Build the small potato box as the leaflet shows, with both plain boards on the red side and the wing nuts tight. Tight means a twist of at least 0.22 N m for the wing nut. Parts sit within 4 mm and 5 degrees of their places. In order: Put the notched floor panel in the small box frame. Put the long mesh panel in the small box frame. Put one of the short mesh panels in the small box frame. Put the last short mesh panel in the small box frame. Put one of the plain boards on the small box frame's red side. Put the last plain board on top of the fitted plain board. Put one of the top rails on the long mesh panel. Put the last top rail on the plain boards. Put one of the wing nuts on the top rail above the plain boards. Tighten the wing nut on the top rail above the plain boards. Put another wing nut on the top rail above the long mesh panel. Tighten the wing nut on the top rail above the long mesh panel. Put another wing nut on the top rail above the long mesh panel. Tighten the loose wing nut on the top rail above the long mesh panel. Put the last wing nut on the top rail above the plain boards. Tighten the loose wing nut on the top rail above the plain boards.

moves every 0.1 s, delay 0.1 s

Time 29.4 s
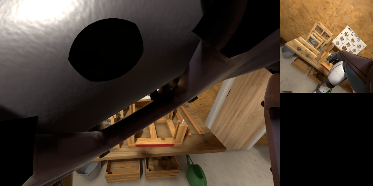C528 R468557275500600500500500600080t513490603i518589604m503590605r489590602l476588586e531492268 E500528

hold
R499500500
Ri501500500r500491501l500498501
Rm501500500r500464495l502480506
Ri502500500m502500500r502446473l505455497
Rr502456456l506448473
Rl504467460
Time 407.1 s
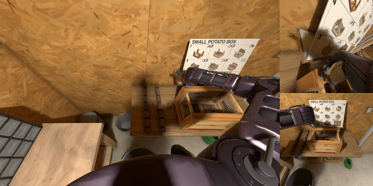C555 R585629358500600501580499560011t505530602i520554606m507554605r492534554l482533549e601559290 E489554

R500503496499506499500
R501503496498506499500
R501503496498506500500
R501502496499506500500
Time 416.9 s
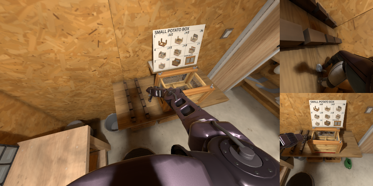C555 R526684380529593523434503575020t513516604i513562605m505537563r492533556l482533550e543595308 E489554

hold
Rt500505500i500496500
hold
Rt500505500i500496500
Rt500504500i500496500
Rt500504500i500496500
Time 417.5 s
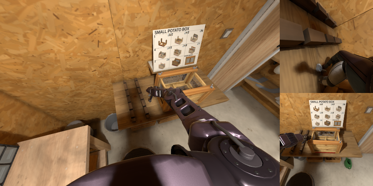C555 R526684380529593523434503575013t513521604i513558605m505537563r492533556l482533550e543595308 E489554

Rt500504500i500496500
Rt500504500i500495500
Rt500504500i500495500
Rt500504500i500495500
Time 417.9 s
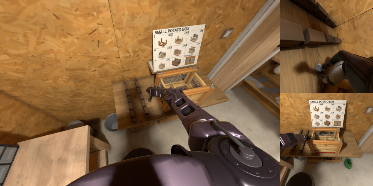C555 R526684380529593523434503575006t513526604i513553605m505537563r492533556l482533550e543595308 E489554

Rt500504500i501495500
Rt500504500i501495500
Rt500504500i501495500
Rt500504500i501495500
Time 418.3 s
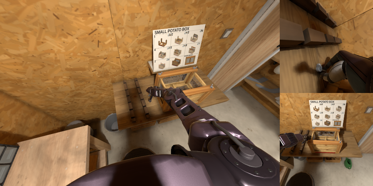C555 R526684380529593523434503575000t513531605i514546606m505537563r492533556l482533550e543595308 E489554

Rt499505500i500496500
Rt500502499
Rt501507497i501492497m500500498r500501498l500500499
Rt502511496i502488495m500500497r500500497l500500498
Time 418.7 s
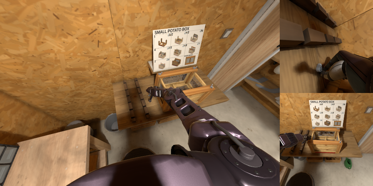C555 R526684380529593523434503575000t512532605i514545606m505537563r492533556l482533550e543595308 E489554

Rt501512496i502488495l501500498
R498494496t501513495i502488495m500500497r500500498l501500498
R494483494500500499500m500500497r500500498l501500498
R491475494r500500498e527478510
